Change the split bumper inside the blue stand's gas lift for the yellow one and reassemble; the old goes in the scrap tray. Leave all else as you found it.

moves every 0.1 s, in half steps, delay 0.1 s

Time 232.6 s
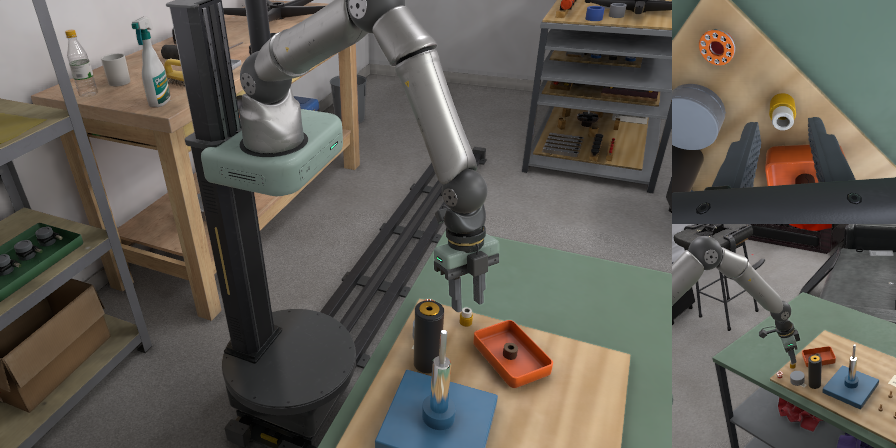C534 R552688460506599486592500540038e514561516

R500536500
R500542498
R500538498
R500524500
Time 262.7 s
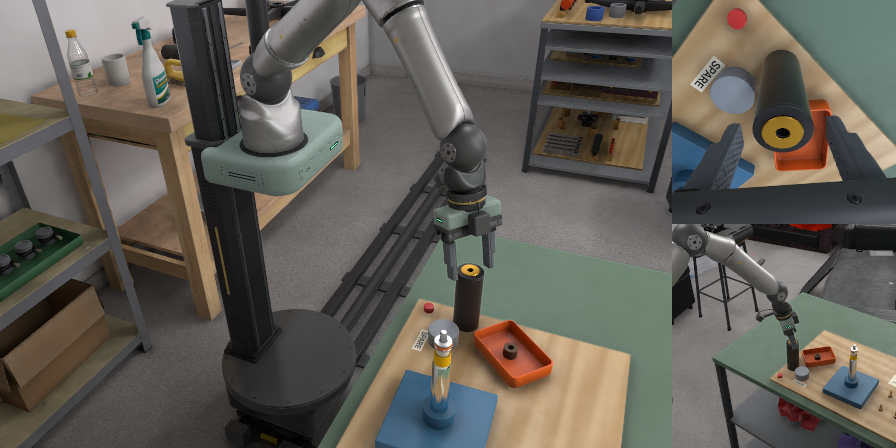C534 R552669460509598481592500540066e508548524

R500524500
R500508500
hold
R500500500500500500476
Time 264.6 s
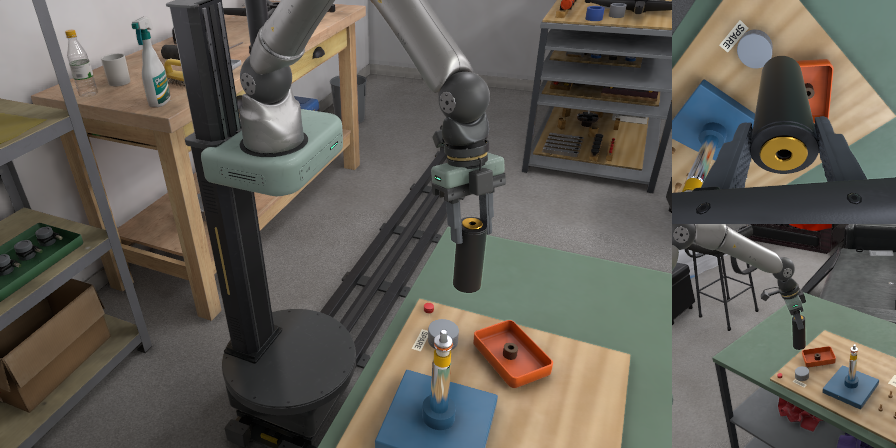C534 R548640451508598481592500540049e499538528

R469430419
R467438413
R466448407
R465456403
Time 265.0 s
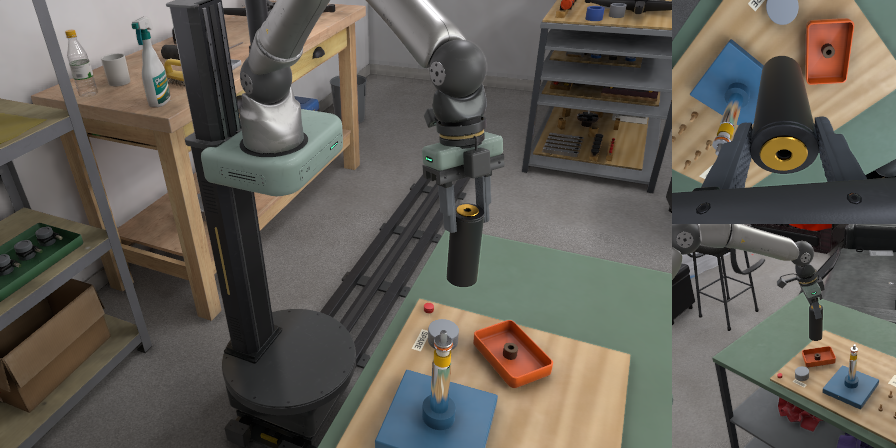C534 R542624434508598481592500540049e495541521

R462466400
R463476402
R467490413
R473500428
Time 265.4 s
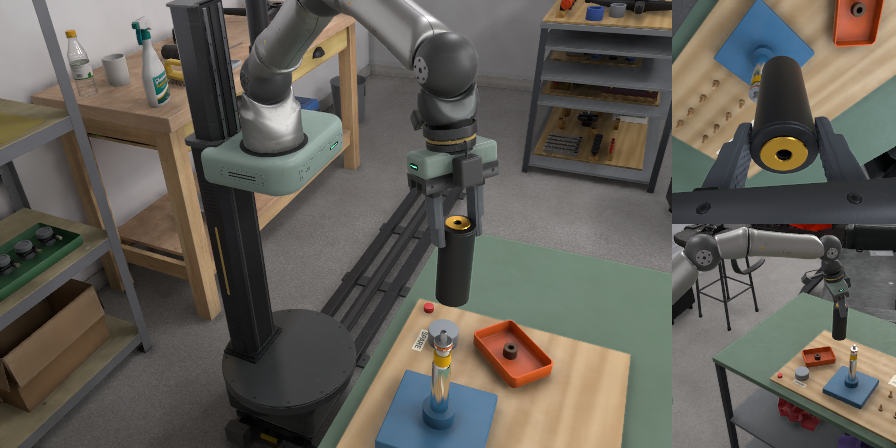C534 R534617412508598481592500540049e492553506

R483506455
R492510475
R498506492
R500500498
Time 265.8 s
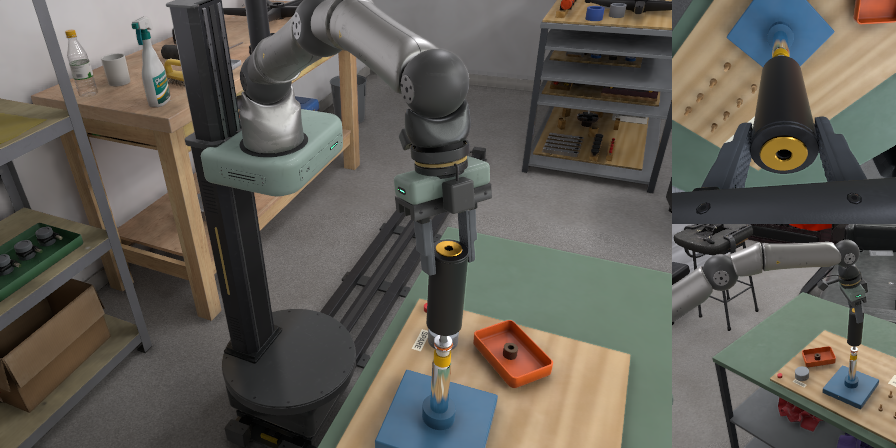C534 R529619401509598480592500540049e491565497

hold
hold
R500510502
R500522502
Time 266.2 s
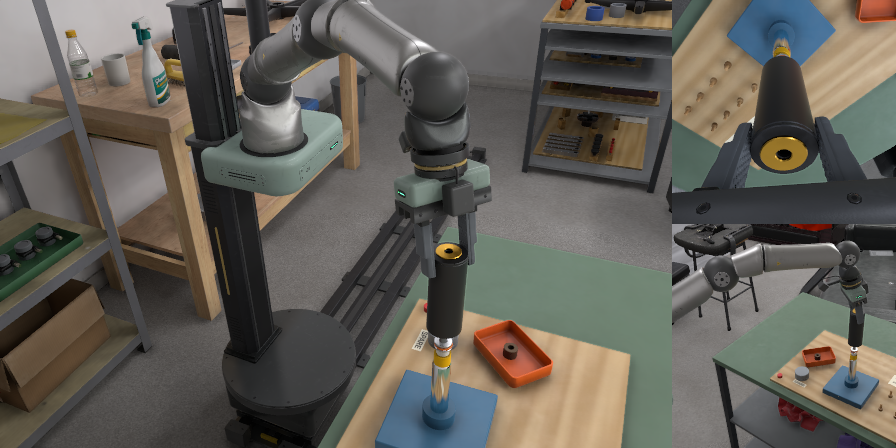C534 R529619401509598480592500540049e491565496

R500528500
R500528500
R500526500
R500524502
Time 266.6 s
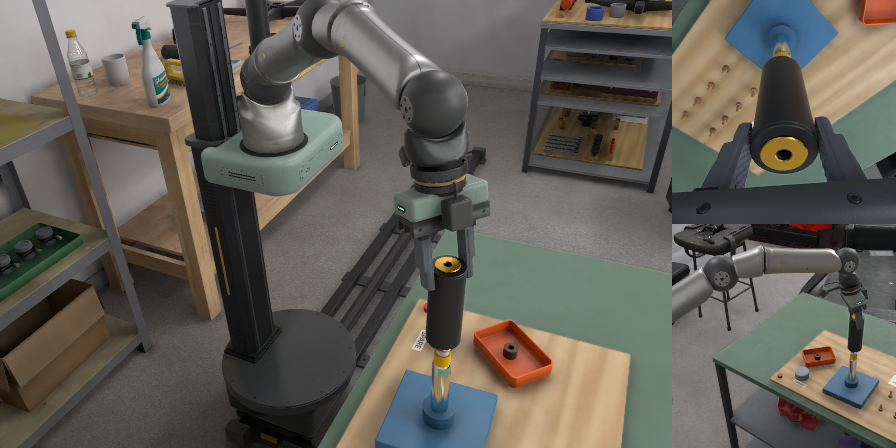C534 R529625401509598480592500540049e491565497

hold
R500502502
hold
hold
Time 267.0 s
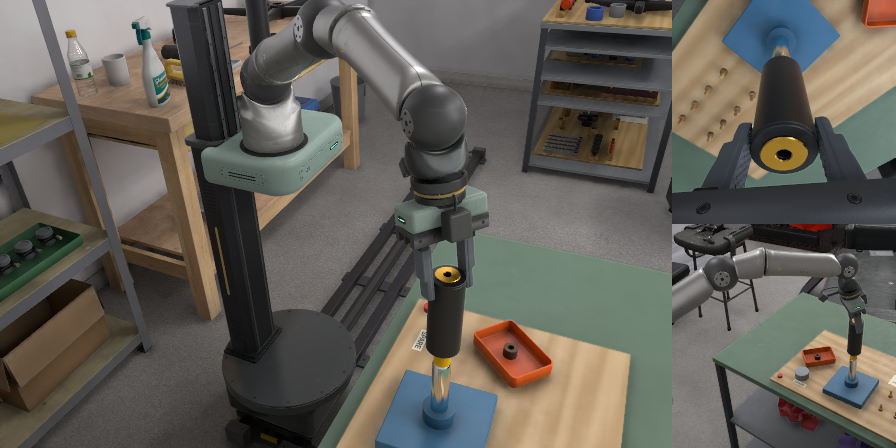C534 R529629401509598480592500540049e492565497

R500510500
R500524500
R500542500
R500554500
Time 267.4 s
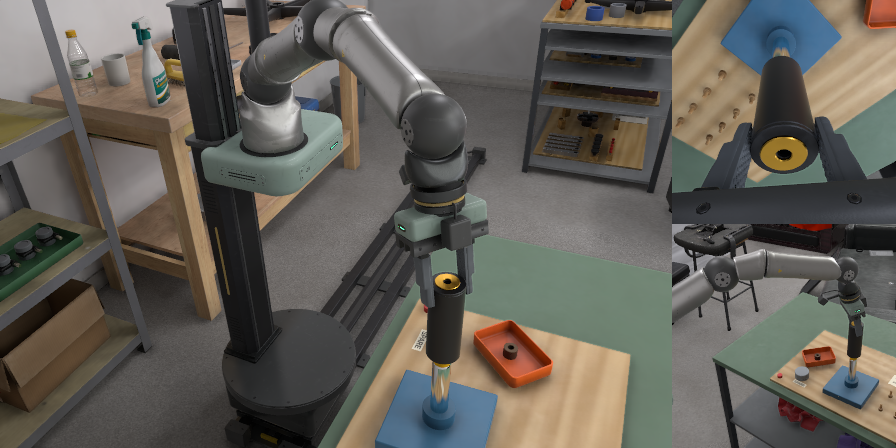C534 R530632401509598480592500540049e492566497

R500560500
R500558500
R500552500
R500548500
